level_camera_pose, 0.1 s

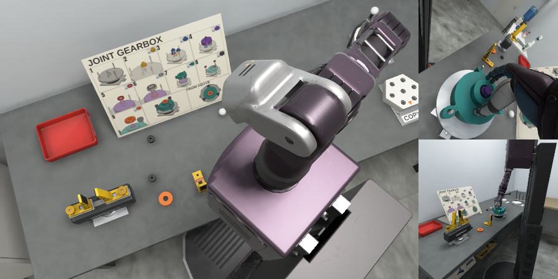R 151 1107 353, 1 100 -1, -93 0 -38, 64, tips 13 0 105, 20 77 106, 5 76 105, -9 35 49, -19 34 46. Base. Camera 1207, 0 95 32, 100 0 0
R538777338501600499407500462064t500500500i500500500m500500500r500500500l500500500 B500500500

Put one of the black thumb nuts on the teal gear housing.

R538775338501600499407500462062t500502500m500501500r500499503l500500502
